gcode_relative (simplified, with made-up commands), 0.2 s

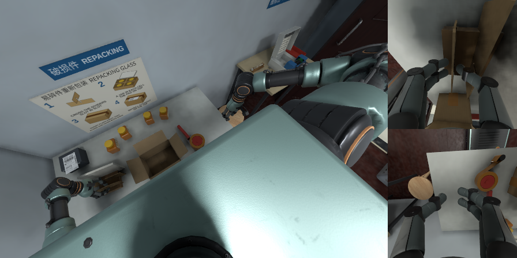R 316 -413 283, 0 0 -100, 0 100 0, 21, tips 0 -20 146, 12 18 146, -12 18 146. L 404 387 74, -11 -25 -96, 98 -17 -7, 14, tips 0 16 145, 12 -15 147, -12 -15 147. Base. Camera 105 -34 902, 37 -24 -90, -54 -84 0

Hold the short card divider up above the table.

T1 G91 G1 X0.0 Y0.0 Z0.0 A0.0 B0.0 C0.0 S21.1
T2 G91 G1 X0.2 Y-0.2 Z-0.4 A0.0 B0.0 C0.0 S13.4
